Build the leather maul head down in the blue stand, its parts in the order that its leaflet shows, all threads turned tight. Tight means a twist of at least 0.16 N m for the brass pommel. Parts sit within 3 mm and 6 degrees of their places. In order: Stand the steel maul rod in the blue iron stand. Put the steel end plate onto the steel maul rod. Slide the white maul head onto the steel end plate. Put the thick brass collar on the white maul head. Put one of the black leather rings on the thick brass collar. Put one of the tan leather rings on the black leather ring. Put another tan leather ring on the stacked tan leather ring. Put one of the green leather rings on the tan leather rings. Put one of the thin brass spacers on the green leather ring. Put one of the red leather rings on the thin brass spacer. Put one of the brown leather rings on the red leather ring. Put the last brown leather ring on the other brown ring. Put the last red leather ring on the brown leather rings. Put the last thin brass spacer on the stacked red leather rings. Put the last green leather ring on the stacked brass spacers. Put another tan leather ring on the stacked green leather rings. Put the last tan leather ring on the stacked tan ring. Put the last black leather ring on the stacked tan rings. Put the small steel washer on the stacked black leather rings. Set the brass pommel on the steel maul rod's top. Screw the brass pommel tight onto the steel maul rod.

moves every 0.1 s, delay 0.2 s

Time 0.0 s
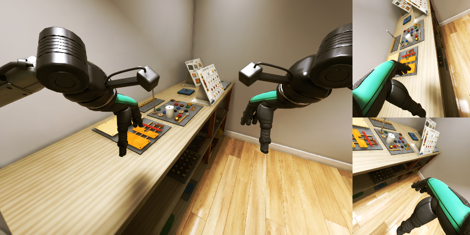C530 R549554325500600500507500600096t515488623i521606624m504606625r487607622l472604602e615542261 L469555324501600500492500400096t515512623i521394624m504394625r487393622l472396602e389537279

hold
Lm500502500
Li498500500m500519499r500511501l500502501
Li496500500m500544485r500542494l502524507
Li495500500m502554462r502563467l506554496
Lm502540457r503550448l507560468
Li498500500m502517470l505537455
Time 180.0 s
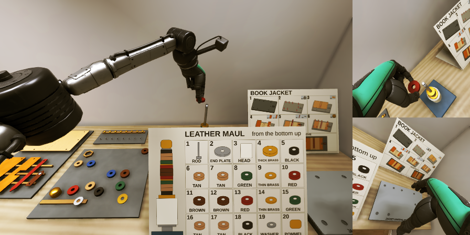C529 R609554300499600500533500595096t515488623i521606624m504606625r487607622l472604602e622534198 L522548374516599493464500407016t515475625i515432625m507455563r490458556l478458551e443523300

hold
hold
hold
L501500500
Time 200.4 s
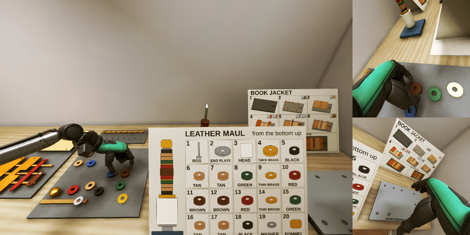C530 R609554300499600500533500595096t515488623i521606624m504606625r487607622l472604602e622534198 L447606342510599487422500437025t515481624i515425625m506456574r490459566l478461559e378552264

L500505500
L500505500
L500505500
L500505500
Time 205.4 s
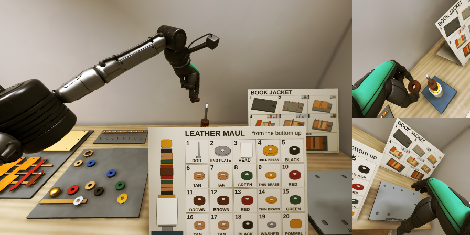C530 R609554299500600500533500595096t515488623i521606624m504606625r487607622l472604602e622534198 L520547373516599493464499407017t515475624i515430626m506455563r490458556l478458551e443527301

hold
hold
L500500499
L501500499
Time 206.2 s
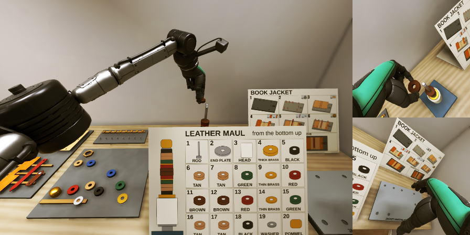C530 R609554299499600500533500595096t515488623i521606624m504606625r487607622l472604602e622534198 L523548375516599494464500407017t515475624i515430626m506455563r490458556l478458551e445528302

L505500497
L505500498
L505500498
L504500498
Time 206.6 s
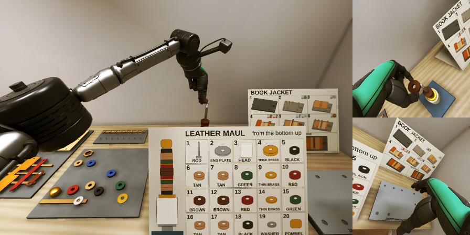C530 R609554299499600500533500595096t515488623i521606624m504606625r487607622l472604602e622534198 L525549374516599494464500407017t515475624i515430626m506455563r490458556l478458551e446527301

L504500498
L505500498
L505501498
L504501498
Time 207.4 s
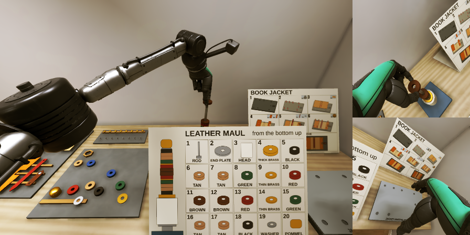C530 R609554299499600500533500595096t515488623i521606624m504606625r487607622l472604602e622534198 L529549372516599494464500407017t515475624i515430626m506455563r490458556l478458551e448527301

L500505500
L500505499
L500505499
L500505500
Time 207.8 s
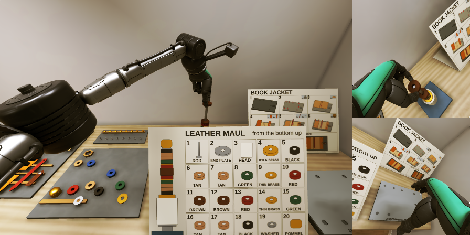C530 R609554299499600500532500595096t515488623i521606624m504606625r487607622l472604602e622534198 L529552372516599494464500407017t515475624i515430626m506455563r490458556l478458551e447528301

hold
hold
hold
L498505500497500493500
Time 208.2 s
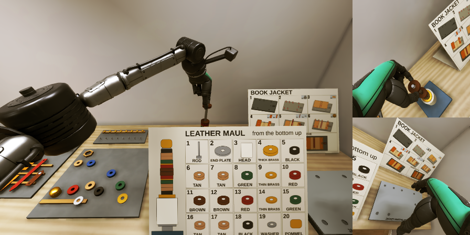C530 R609554299499600500533500595096t515488623i521606624m504606625r487607622l472604602e622534198 L529553372516599494464500407017t515475624i515430626m506455563r490458556l478458551e447529302

L497511501495499486500
L496515502494499483500
L496516501494500483500
L497520500495500487500
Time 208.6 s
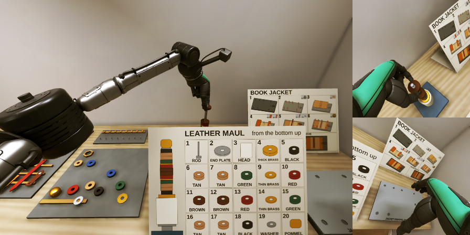C530 R609554299499600500533500595096t515488623i521606624m504606625r487607622l472604602e622534198 L528555373525596490465500406017t515475624i515430626m506455563r490458556l478458551e443533302

L498524500497500492500
L500523500499500496500e492513499
L500519500e495507499
L500510500
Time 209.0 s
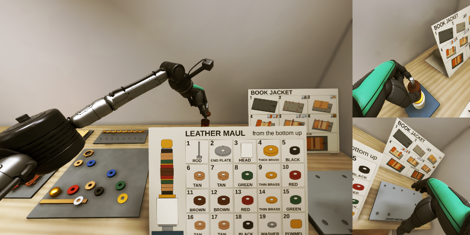C530 R609554299499600500533500595096t515488623i521606624m504606625r487607622l472604602e622534198 L528565373543589484465500406017t515475624i515430626m506455563r490458556l478458551e436543303

L499504499
hold
L500500500
hold
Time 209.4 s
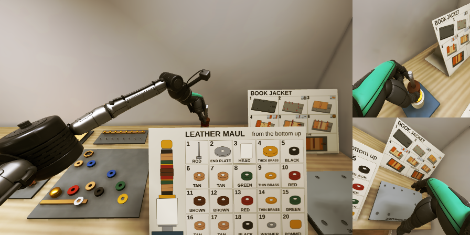C529 R609554300499600500533500595096t515488623i521606624m504606625r487607622l472604602e622534198 L528569373544588484465500406017t515475624i515430626m506455563r490458556l478458551e435545303

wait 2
Lt500493499i501508499
Lt500498500i500503500
Lt500501500i500499500
Lt500501500i500499500
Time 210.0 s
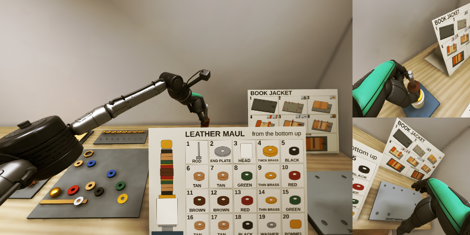C529 R609554300499600500533500595096t515488623i521606624m504606625r487607622l472604602e622534198 L528569373544588484465500406017t515475624i515430626m506455563r490458556l478458551e435545302

Lt500502500i500498500
Lt500502500i500498500
L500499500t500505500i500495500m500500502r500501501l500501501
Lm500501506r500503503
Li500498500r500501506l501502505
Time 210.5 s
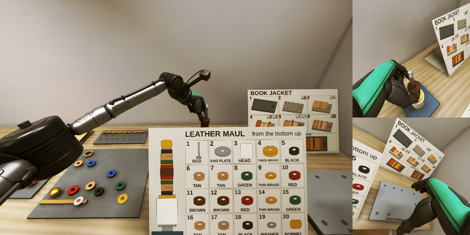C529 R609554300499600500533500595096t515488623i521606624m504606625r487607622l472604602e622534198 L528569373544588484465500406022t515478625i515427626m506455563r490458556l478458551e435545302

Lm500500506r500501505l501501504
Lm500500506l501501506
Li500501499r500500502
Lr500500502l501501503
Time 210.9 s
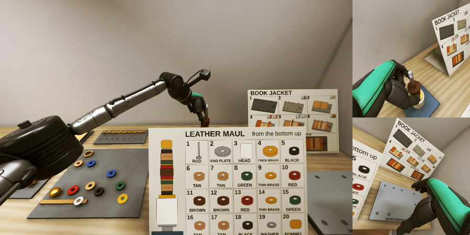C529 R609554300499600500533500595096t515488623i521606624m504606625r487607622l472604602e622534198 L528569373544588484465500406026t515482625i515424626m506456569r490460561l478460555e435545302

Lm500500501r500500502l500500502
L498499500r500500502l500500501
L488494504r500500502
L477490507
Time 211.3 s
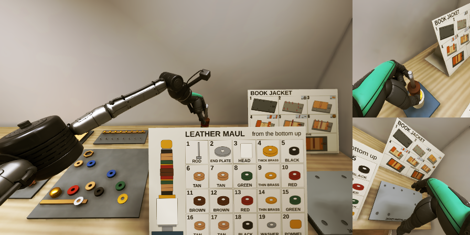C529 R609554300499600500533500595096t515488623i521606624m504606625r487607622l472604602e622534198 L528569373544588484465500406026t515482625i515425625m506456574r490460565l478461559e435545302

L465491504501503500500
L458496498501508501500
L455503490502513502500
L455510483503516502500
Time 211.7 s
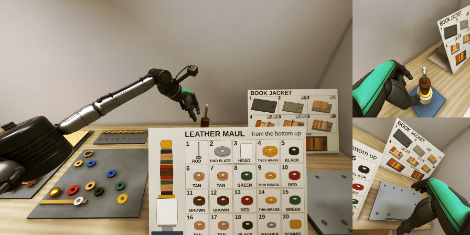C529 R609554300499600500532500595096t515488623i521606624m504606625r487607622l472604602e622534198 L517566374543589483462501407026t515482625i515425625m506456574r490460566l478461559e430545302

L455514479503518502500e462512485
L456514478503518502500
L456513478503518502500
L456513478503518502500
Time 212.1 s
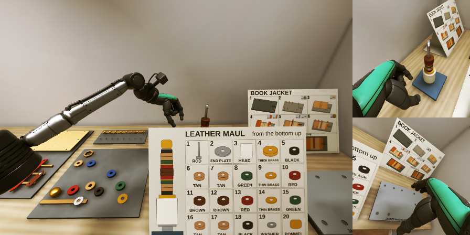C530 R609554300499600500533500595096t515488623i521606624m504606625r487607622l472604602e622534198 L495571366535591478439504421026t515482625i515425625m506456574r490460566l478461559e411550295

L456513478503519502500
L456514478503519502500
L456514478503518502500
L456514478503518503500e479501483
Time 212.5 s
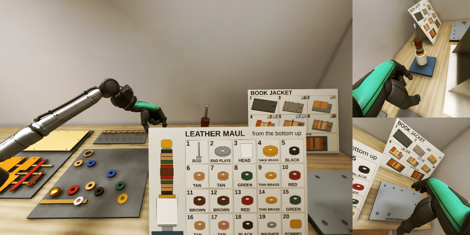C530 R609554300499600500533500595096t515488623i521606624m504606625r487607622l472604602e622534198 L476576357526593476421506439026t515482625i515425625m506456574r490460566l478461559e399554287

L456514478503518503500
L456513478503519502500
L455513478502519502500
L455513478502518502500
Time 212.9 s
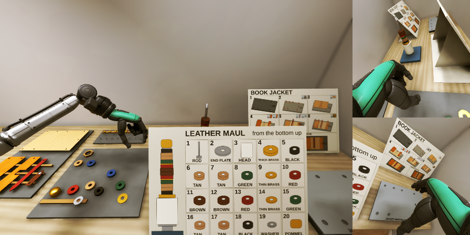C530 R609554299499600500532500595096t515488623i521606624m504606625r487607622l472604602e622534198 L457582348516596476408506462026t515482625i515425625m506456574r490460566l478461559e390555279

L455514478502517502500
L455515477503516502500
L455516477503515502500
L455517478502515502500e487494482
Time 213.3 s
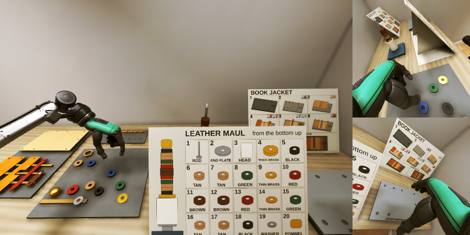C530 R609554299499600500532500595096t515488623i521606624m504606625r487607622l472604602e622534198 L440587340509597477401505484026t515482625i515425625m506456574r490460566l478461559e386555274

L457518479502516503500
L460519480503516503500
L465522482502514502500
L470523485501511501500
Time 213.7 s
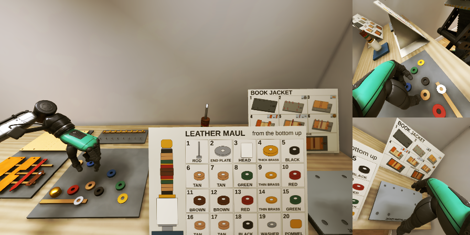C530 R609554299499600500532500595096t515488623i521606624m504606625r487607622l472604602e622534198 L421595331501598481400502506026t515482625i515425625m506456574r490460566l478461559e380554266

L477522489501506501500
L485519492
L492511496
L498504499
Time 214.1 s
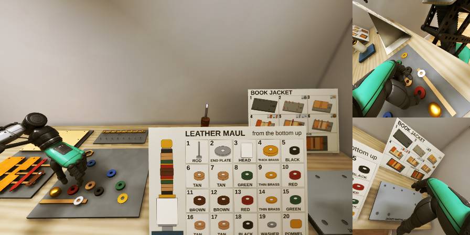C530 R609554299499600500532500595096t515488623i521606624m504606625r487607622l472604602e622534198 L409604326497599483402500519026t515482625i515425625m506456574r490460566l478461559e377554261

hold
hold
hold
L499500500500501500500
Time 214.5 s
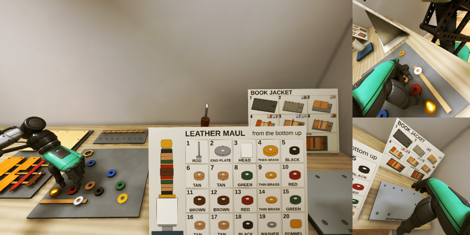C530 R609554299499600500533500595096t515488623i521606624m504606625r487607622l472604602e622534198 L408607325497599483402500519026t515482625i515425625m506456574r490460566l478461559e377554260

L498501501
L498501502
L499502502
L499503502
L499504501
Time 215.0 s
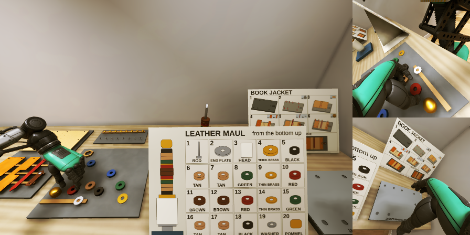C530 R609554299499600500532500595096t515488623i521606624m504606625r487607622l472604602e622534198 L407607326497599483402500520026t515482625i515425625m506456574r490460566l478461559e377555261

L500504500
L500504499
L500504499
L500504500
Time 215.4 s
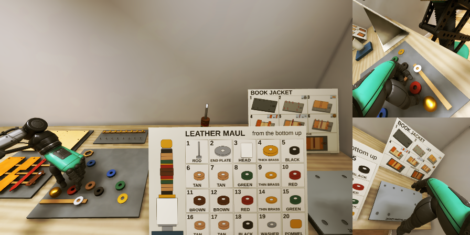C530 R609554299499600500533500595096t515488623i521606624m504606625r487607622l472604602e622534198 L407609326497599483402500520026t515482625i515425625m506456574r490460566l478461559e378555261

L500504500
L500504500
L500503500
L500503500
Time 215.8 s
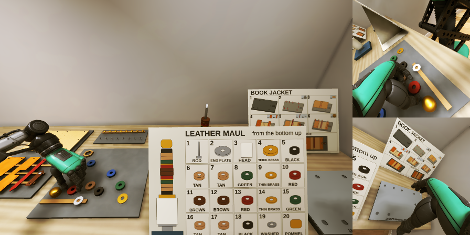C530 R609554299499600500533500595096t515488623i521606624m504606625r487607622l472604602e622534198 L407611326497599483402500520026t515482625i515425625m506456574r490460566l478461559e378556261

L500503500
L500500500
Lt500499500
hold
hold
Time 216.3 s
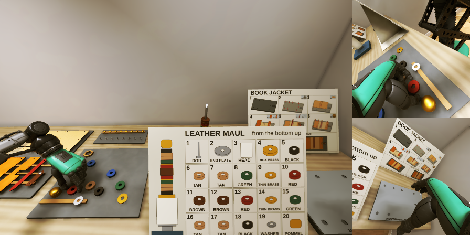C530 R609554300499600500533500595096t515488623i521606624m504606625r487607622l472604602e622534198 L407611326496599483402500520026t515482625i515425625m506456574r490460566l478461559e378556261

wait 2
Lt500497499i500501500
Lt500495500i500504500
Lt500495500
Li500504500
Lt500496500i500504500
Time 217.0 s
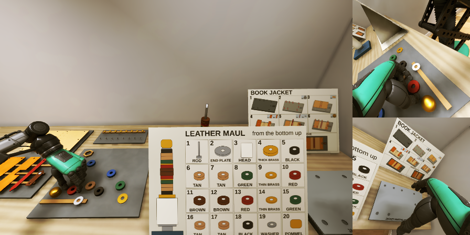C530 R609554299499600500533500595096t515488623i521606624m504606625r487607622l472604602e622534198 L407611326496599483402500520021t515478624i515427625m506456574r490460566l478461559e378556261

Lt500496500i500504500
Lt500499500i499500500
L500500500499500500500t500495499i500504499m500500499r500500499
L500499500t500491498i501508498m500500497r500500497l501500497
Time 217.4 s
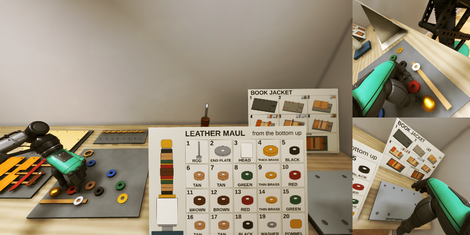C530 R609554299499600500533500595096t515488623i521606624m504606625r487607622l472604602e622534198 L407611326496599483402500520018t515476625i515430625m506456574r490460566l478461559e378556261

L500494500
L500487500t500491498i501509498m500500497r500500497
L500478500500497500500m500500497r500500497l501500498
L500472500500492500500m500500497l501500498
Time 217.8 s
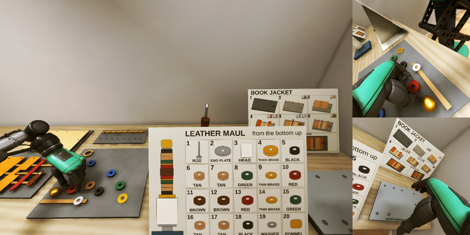C530 R609554299499600500532500595096t515488623i521606624m504606625r487607622l472604602e622534198 L407610326496598482402500520016t515475624i515431625m506456571r490460563l479461557e378556261

L504468502500487500500m500500497r500500497l500500498
L510466505500484500500t500495499i501506499m500500497l500500498
L522467510500482500500t500497499i501504499r500499498l500499498
L534468515501482500500r500498500l500499499
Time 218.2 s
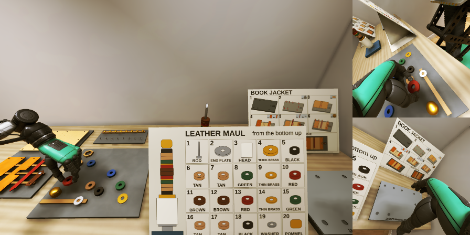C530 R609554299499600500533500595096t515488623i521606624m504606625r487607622l472604602e622534198 L408598327499598482400500506016t515475624i515431625m507456567r490460560l479461554e376553259

L542471518500484500500t500496499m500500501l500499501
L546474520500485500500i500504500
L548477521500486500500e510500519
L548478520501486500500t500494499m500500501
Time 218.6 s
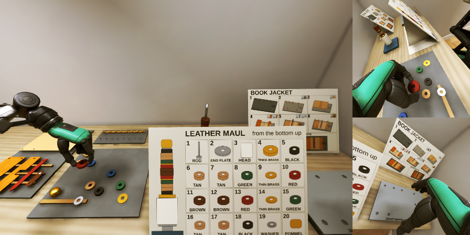C530 R609554299500600500533500595096t515488623i521606624m504606625r487607622l472604602e622534198 L426583334503598482402499479017t515476624i515430625m507456567r490459560l478459554e377551262

L548478520501485500500i501506499
L548479520500484500500t501493499i501507499m500500499r500500499l500500499
L548479521500483500500t501492499i501508498m500499498r500499498
L548479521501483500500i501509498l500499498
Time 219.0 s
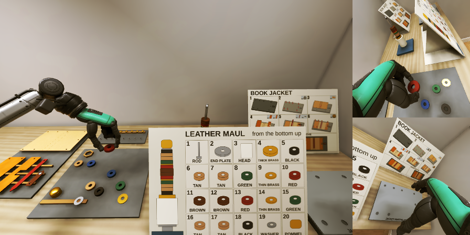C529 R609554300500600500533500595096t515488623i521606624m504606625r487607622l472604602e622534198 L444575341506598483408499461017t515475624i515430625m507456567r490459560l478459554e382551269

L548478520501483500500m500499498r500499498
L548478520501484500500t500491498m500500498r500499498l500499498e524490526
L548479520501484499500i501508498m500500498e527488526
L547479521501484500500e531487526
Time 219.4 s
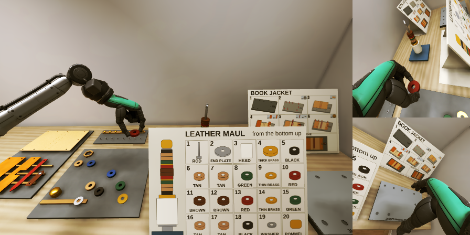C530 R609554300500600500533500595096t515488623i521606624m504606625r487607622l472604602e622534198 L467565351510598486422499438017t515475624i515431625m507455564r490457557l478458552e394549284

L548479521500485500500e536486526
L548479520500487500500e538482524
L548479520501488500500
L548480521501488500500
